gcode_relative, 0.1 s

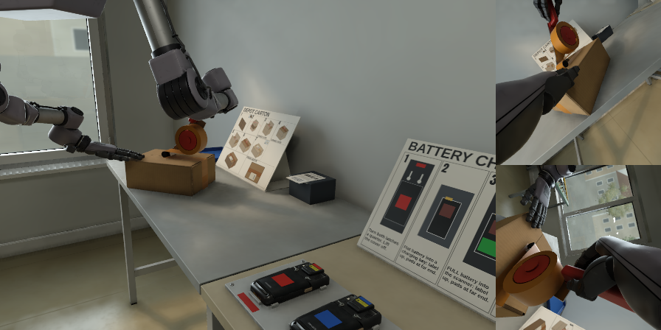R 452 -175 272, 67 15 -72, 7 96 27, 16, tips 19 28 124, 22 61 126, 5 58 124, -11 49 117, -26 35 100. L 337 91 63, 18 -23 -96, -58 76 -29, 32, tips 56 -104 75, 31 -145 94, 5 -156 98, -20 -147 95, -44 -123 85. Base. Camera -717 -707 434, 93 26 -26, 28 -96 1

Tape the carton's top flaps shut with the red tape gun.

T1 G91 G1 X1.4 Y11.3 Z0.4 A0.0 B0.0 C0.0 S1.3
T2 G91 G1 X0.0 Y0.0 Z0.0 A0.0 B0.0 C0.0 S29.0
T2 M100 (middle) 0.0 0.9 1.1
